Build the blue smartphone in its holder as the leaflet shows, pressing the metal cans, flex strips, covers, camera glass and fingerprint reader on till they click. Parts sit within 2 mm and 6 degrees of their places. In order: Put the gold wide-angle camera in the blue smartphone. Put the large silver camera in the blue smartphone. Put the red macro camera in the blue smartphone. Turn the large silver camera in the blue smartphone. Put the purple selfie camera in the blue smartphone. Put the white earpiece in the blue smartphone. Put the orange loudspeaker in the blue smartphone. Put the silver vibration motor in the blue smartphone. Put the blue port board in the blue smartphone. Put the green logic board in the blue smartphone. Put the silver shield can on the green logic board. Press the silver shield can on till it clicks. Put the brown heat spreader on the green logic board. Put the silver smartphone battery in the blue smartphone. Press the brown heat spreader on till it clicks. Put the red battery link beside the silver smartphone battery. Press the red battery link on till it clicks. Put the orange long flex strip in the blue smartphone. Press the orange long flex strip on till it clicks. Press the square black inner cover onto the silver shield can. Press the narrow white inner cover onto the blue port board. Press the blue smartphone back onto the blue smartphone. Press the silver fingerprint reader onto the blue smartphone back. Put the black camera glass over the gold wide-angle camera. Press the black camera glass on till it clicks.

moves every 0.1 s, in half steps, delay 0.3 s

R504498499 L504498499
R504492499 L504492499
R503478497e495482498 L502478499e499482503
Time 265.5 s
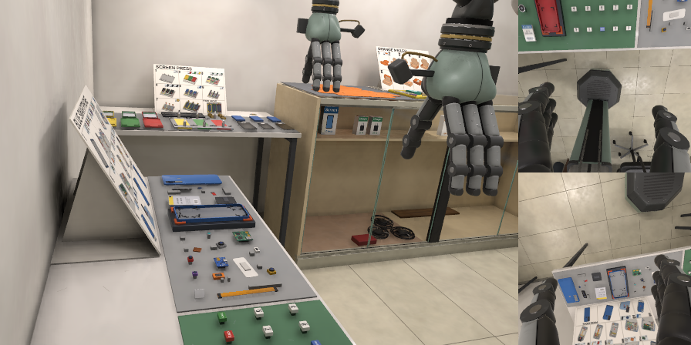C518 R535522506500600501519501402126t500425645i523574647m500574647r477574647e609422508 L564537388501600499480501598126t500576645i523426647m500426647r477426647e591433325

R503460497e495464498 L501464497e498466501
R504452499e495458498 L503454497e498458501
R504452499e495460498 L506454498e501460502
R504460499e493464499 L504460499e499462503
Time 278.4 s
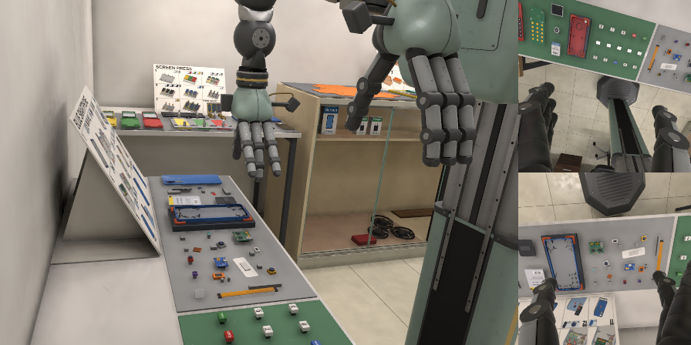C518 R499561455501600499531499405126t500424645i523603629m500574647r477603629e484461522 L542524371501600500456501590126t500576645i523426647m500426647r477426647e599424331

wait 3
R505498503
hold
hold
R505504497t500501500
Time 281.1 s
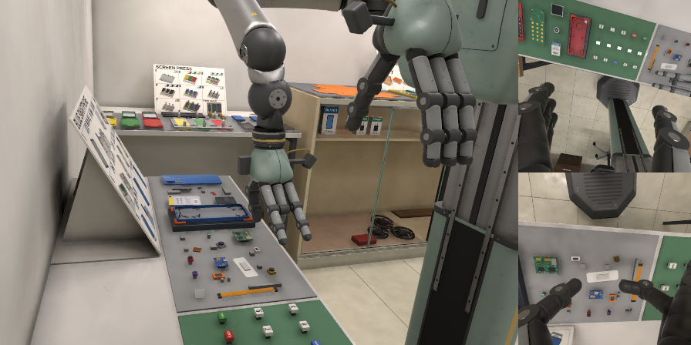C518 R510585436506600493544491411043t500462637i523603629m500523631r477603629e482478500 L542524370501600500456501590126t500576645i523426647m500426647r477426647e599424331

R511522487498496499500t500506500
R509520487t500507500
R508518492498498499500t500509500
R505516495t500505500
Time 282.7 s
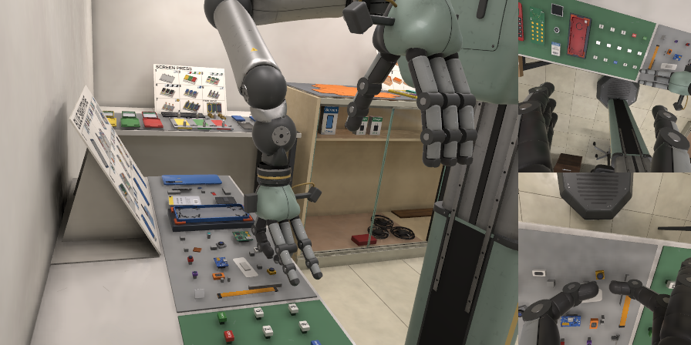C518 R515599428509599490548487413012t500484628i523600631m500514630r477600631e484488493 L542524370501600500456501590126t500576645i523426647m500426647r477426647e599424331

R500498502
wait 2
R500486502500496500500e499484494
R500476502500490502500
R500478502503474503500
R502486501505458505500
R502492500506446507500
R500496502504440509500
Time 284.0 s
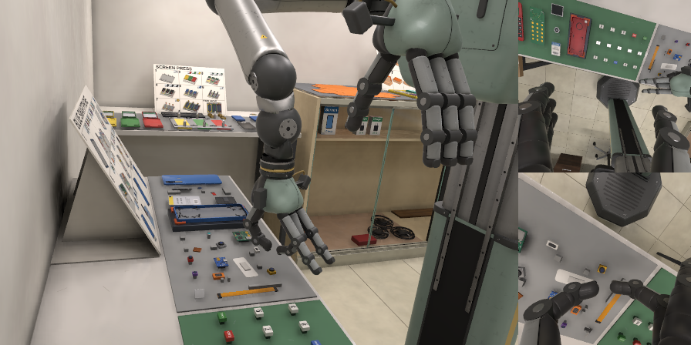C518 R514594428505600498583494444012t500484629i523600631m500514630r477600631e484481486 L542524370501600500456501590126t500576645i523426647m500426647r477426647e599424331

R503518503501484504500
R502516501
R501510504
hold
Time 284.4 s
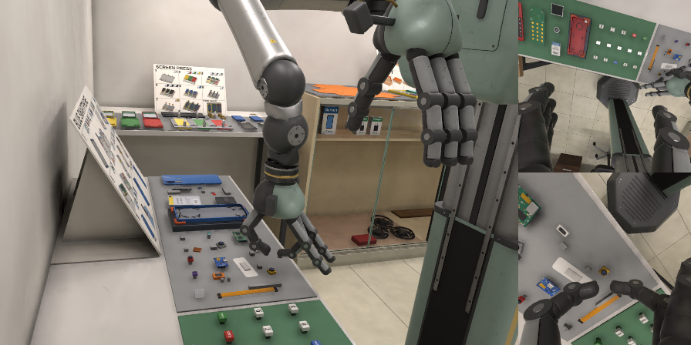C518 R514597429500600500595500469012t500484629i523600631m500514630r477600631e486480480 L542524370501600500456501590126t500576645i523426647m500426647r477426647e599424331

hold
hold
R502506501
R502514500
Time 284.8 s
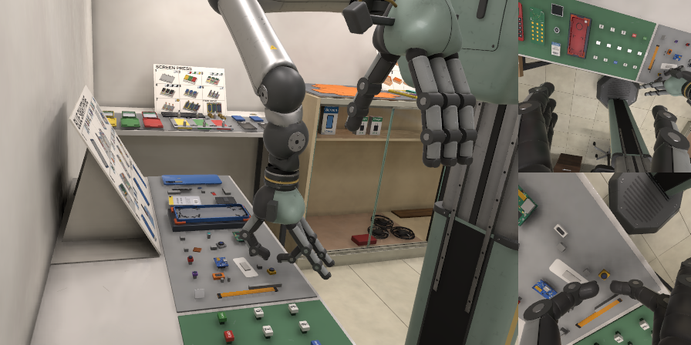C518 R514599429500600500595500470012t500484629i523600631m500514630r477600631e486481479 L542524370501600500456501590126t500576645i523426647m500426647r477426647e599424331

R500518500
R500516502
R502512501
R502508501
hold
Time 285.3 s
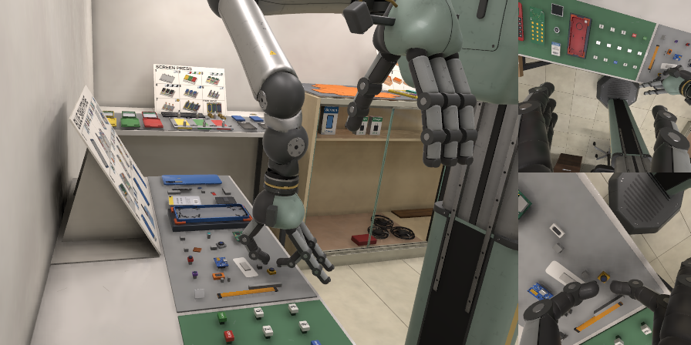C518 R514602429500600501595500470012t500484629i523600631m500514630r477600631e487483479 L542524370501600500456501590126t500576645i523426647m500426647r477426647e599424331

hold
hold
R501500504t500504500i500503498m500497501r500503498
Rt500505500m500496501
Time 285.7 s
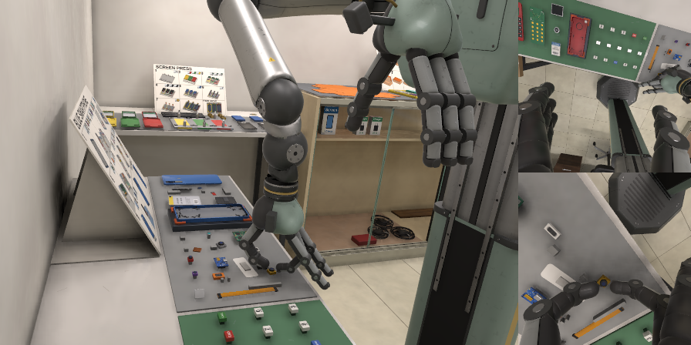C518 R514604429500600500595500470012t500484629i523600631m500514630r477600631e487485478 L542524370501600500456501590126t500576645i523426647m500426647r477426647e599424331

R503500503t500505500m500495500
Rt500504500m500494500
Rt500504500m500494500
R500500502t500500499m500499499
Rt500502498i500497503m500496497r500497503
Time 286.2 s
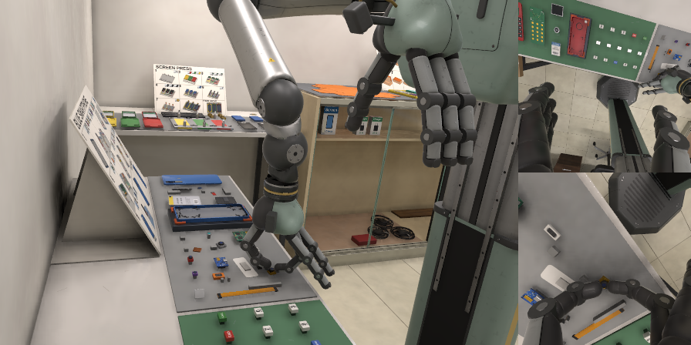C518 R514604429500600500595500469005t500488629i523602630m500511631r477602630e487485478 L542524370501600500456501590126t500576645i523426647m500426647r477426647e599424331

R500500502t500503497i500494505m500495496r500494505
R500488502m500494497
R500476502i500494505r500494505
R500474502i500494505r500494505e496476501
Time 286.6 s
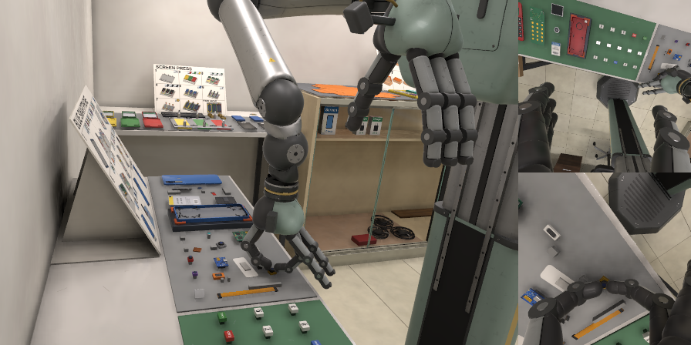C518 R514604429500600500595500470004t500488629i523602629m500510631r477602629e487485478 L542524370501600500456501590126t500576645i523426647m500426647r477426647e599424331

R500480502i500493505r500493505
R502488501
Ri500498502r500498502
Ri500497502r500497502
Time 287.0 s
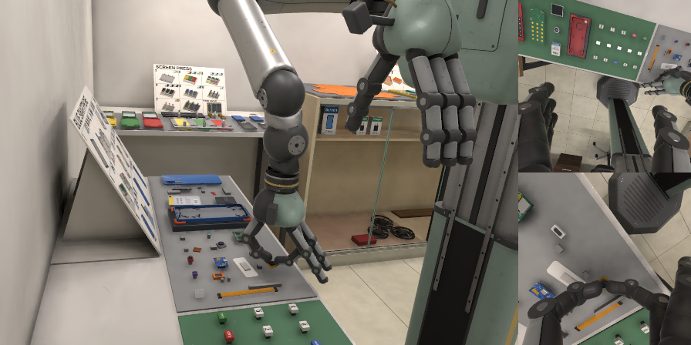C518 R514600429500600500595500469004t500488629i523595636m500509631r477595636e486482479 L542524370501600500456501590126t500576645i523426647m500426647r477426647e599424331

hold
R500496502
R499484502
R494472508
R474474527500504500500
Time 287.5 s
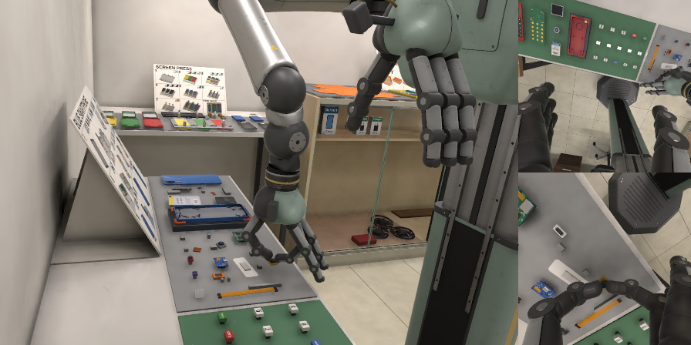C518 R514599429500600500595500469004t500488629i523589640m500509631r477589640e486481479 L542524370501600500456501590126t500576645i523426647m500426647r477426647e599424331

R451484552500506500500
R431492571498506500500
R421498580498508500500e484504609
R416500583498510500500
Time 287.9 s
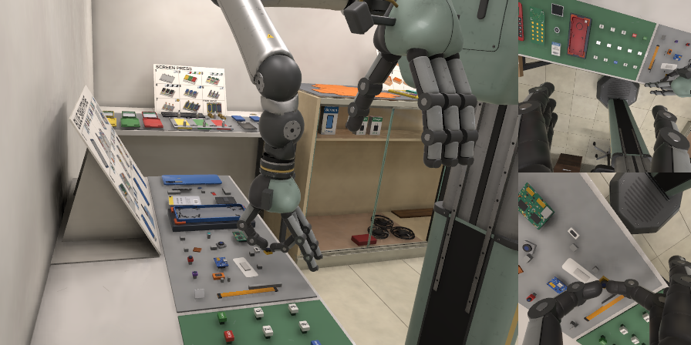C518 R510594432500600500595500468004t500488629i523588640m500509631r477588640e485478482 L542524370501600500456501590126t500576645i523426647m500426647r477426647e599424331

R416500583498510500500e500512614
R419498580498508500500e507508599
R423500579500508500500
R431498569500508502500
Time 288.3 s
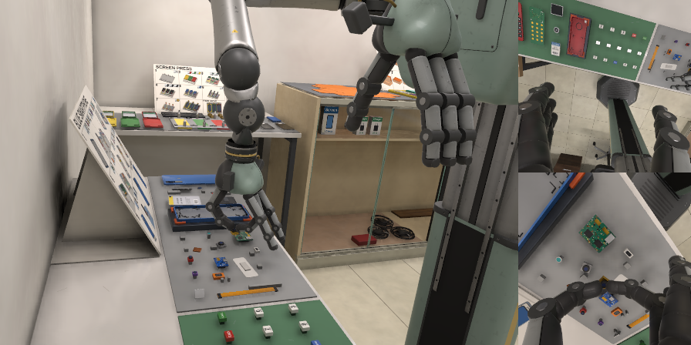C518 R493594449500600499593500462004t500488629i523588640m500509631r477588640e482477504 L542524371501600500456501590126t500576645i523426647m500426647r477426647e599424331

R439500561499508502500
R452502547
R466506536500504500500e510518532
R480512519e506524515
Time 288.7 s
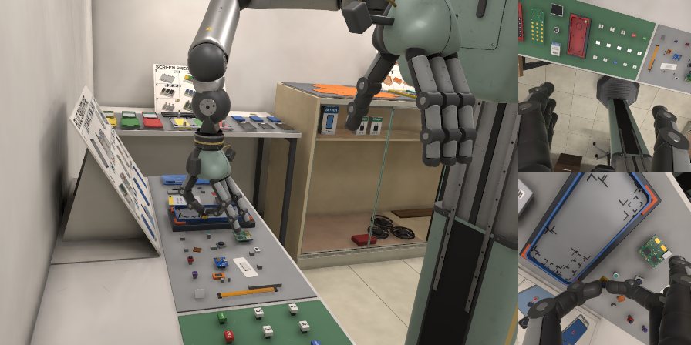C518 R477594466500600498590499456004t500488629i523588640m500509631r477588640e484477523 L542524371501600500456501590126t500576645i523426647m500426647r477426647e599423331

R494516508e500512498
Re499504494
hold
R502498501
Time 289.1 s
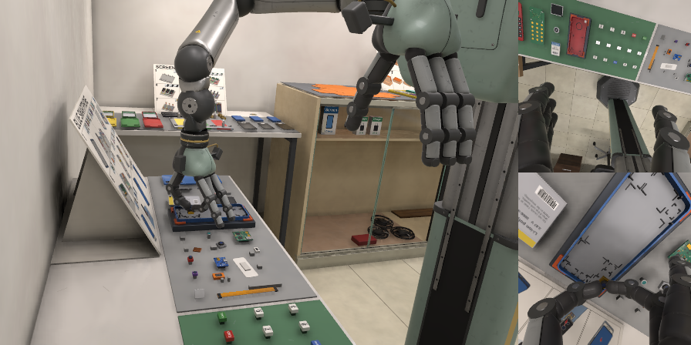C518 R471596472500600498589499454004t500488629i523588640m500509631r477588640e486479531 L542524371501600500456501590126t500576645i523426647m500426647r477426647e599423331

hold
hold
hold
R502498500
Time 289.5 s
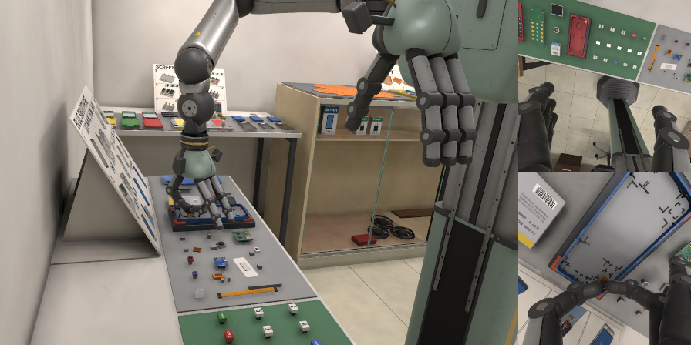C518 R471597472500600498589499454004t500488629i523588640m500509631r477588640e486480531 L542524371501600500456501590126t500576645i523426647m500426647r477426647e599424331

R503498497
hold
hold
R502498501
hold
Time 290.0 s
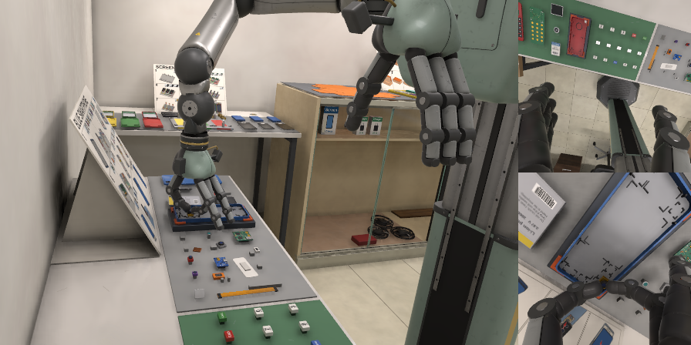C518 R471597472500600498589499454004t500488629i523588640m500509631r477588640e486480530 L542524371501600500456501590126t500576645i523426647m500426647r477426647e599424331

R502500501
R502504501500502500500
R503508503
R502506501
R502504501
hold
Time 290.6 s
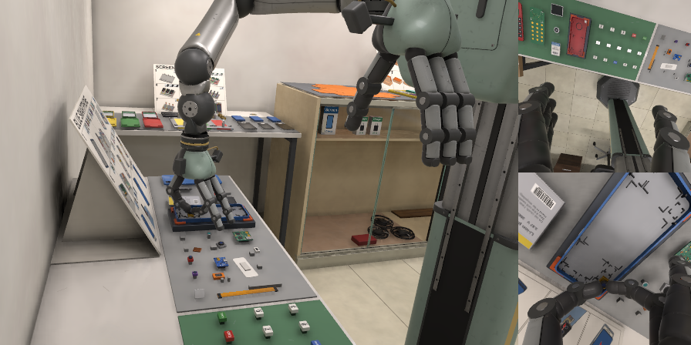C518 R471598472500600498589499454004t500488629i523588640m500509631r477588640e486480530 L542524371501600500456501590126t500576645i523426647m500426647r477426647e599424331

hold
hold
R502500500
Rt500503498m500496498
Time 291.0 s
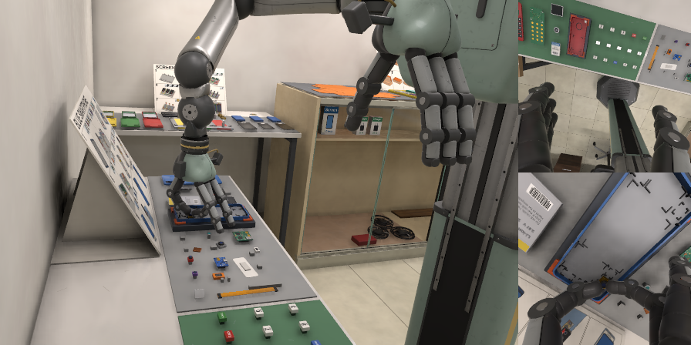C518 R471599473500600498589499454004t500488629i523588640m500509631r477588640e486481530 L542524371501600500456501590126t500576645i523426647m500426647r477426647e599424331

R502500500t500501499m500499499
Rt500499500m500501500
hold
Rt500498500m500502500
Rt500498500
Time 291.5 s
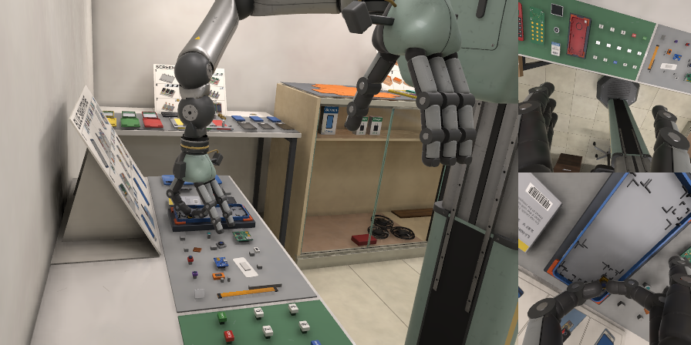C518 R471599473500600498589499453004t500488629i523588640m500509631r477588640e486481530 L542524371501600500456501590126t500576645i523426647m500426647r477426647e599424331

Rt500498500i500503498m500503500r500503498
Rt500499500i500508494r500508494
Ri500510493r500510493
Ri500510492r500510493
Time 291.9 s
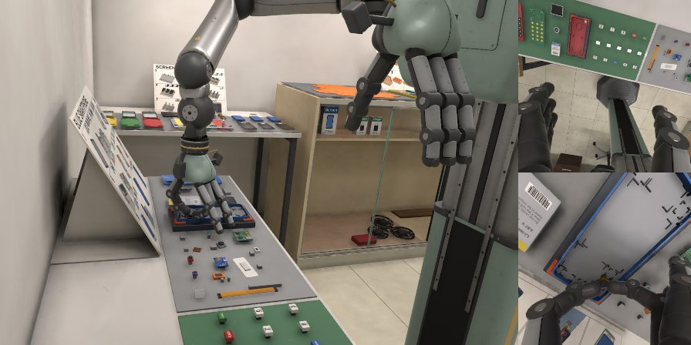C518 R471599472500600498589499454007t500486629i523588640m500511631r477588640e486481530 L542524371501600500456501590126t500576645i523426647m500426647r477426647e599424331

Ri500508494r500508494
Ri500504496r500505496
hold
Ri500504496r500502498
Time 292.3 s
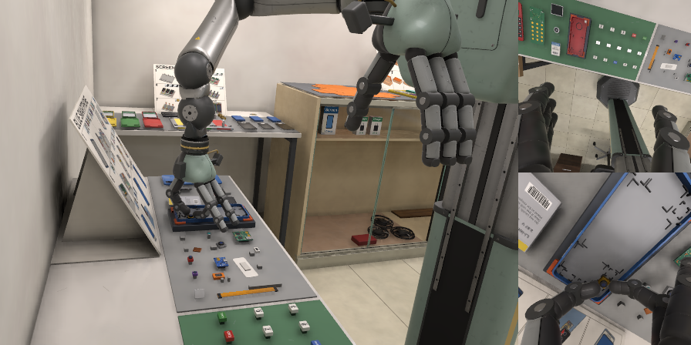C518 R471599472500600498589499454009t500486629i523598633m500513631r477599633e486481530 L542524371501600500456501590126t500576645i523426647m500426647r477426647e599424331

R502494500i500504496
R502488500i500506494r500502498
R502488500
R502490501r500503497
Ri500504496
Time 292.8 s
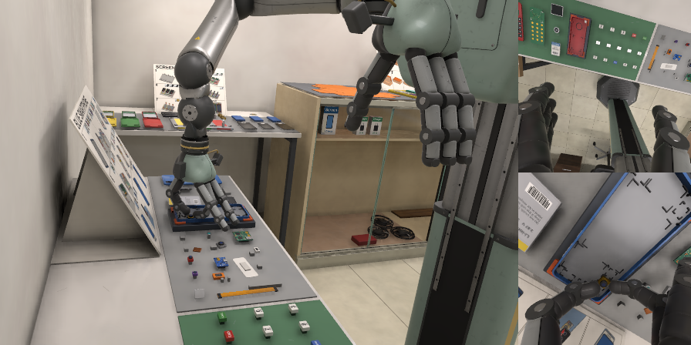C518 R471599472500600498589499454010t500485629i523598633m500513631r477601631e486481530 L542524371501600500456501590126t500576645i523426647m500426647r477426647e599424331

hold
hold
R509488494502498500500t500498500m500502500
R518480481502492500500
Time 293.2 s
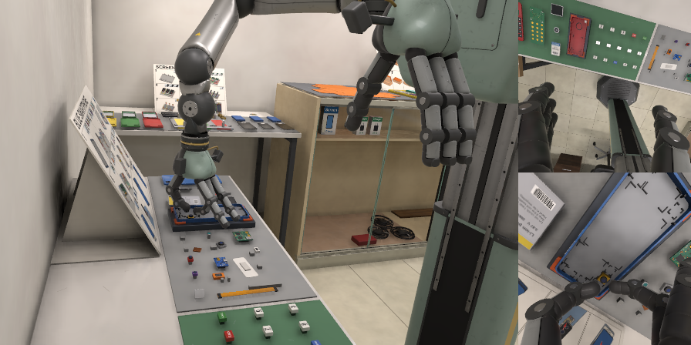C518 R471597472500600498589499454010t500485629i523599632m500513631r477600631e486480531 L542524371501600500456501590126t500576645i523426647m500426647r477426647e599424331

R537484460500480500500i500504496
R555492441500470500500
R563496430502466501500e485500432
R563498430502466501500e487500423
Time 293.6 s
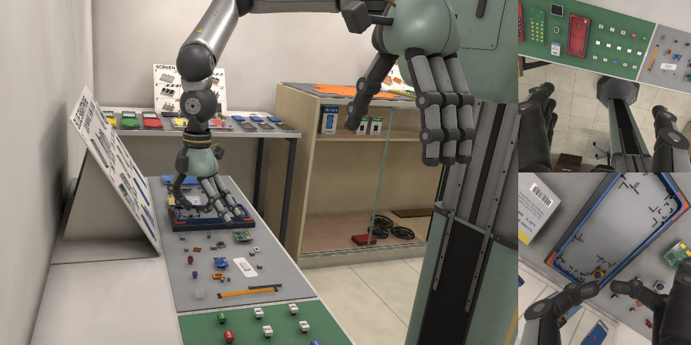C518 R473595470500600499590499457012t500484629i523598633m500514631r477600631e485479529 L542524371501600500456501590126t500576645i523426647m500426647r477426647e599424331

R554506443502470500500i500504496e492506436
R539514459502478500500e496512445
R522520480500488500500
R507518496
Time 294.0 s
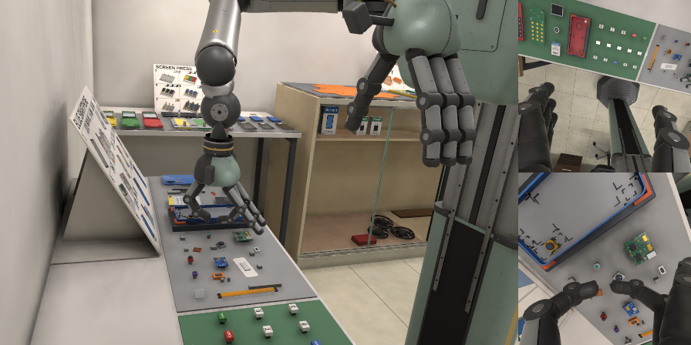C518 R486595455500600500598500481013t500484629i523598633m500515631r477600631e483480517 L542524370501600500456501590126t500576645i523426647m500426647r477426647e599424331

R503512503i500504496
hold
hold
hold
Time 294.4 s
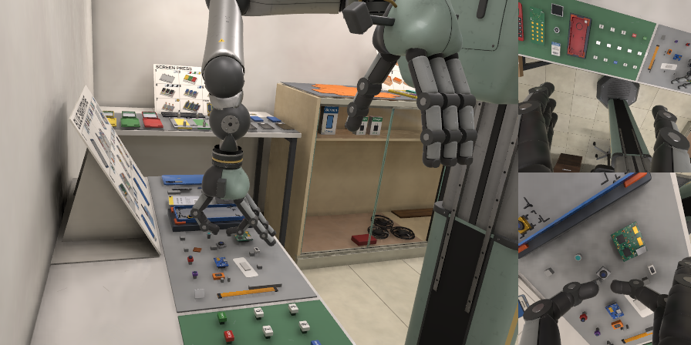C518 R489598451500600500599500489013t500484629i523598633m500515631r477600631e482482509 L542524370501600500456501590126t500576645i523426647m500426647r477426647e599424331

R500506500i500504496
R500514502
R502518501
R502516501
R502512501
